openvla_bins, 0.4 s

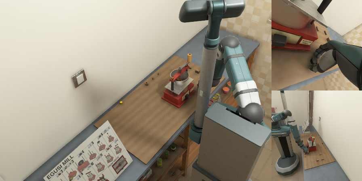R 454 10 1840, 9 70 71, -14 -70 70, 38, tips 15 20 124, 24 73 125, 7 73 125. Base. Camera 1378, -8 -70 -71

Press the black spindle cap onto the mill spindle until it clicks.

128 128 128 128 128 128 74 128 132 128 128 123 128 128 124 128 128 128 128
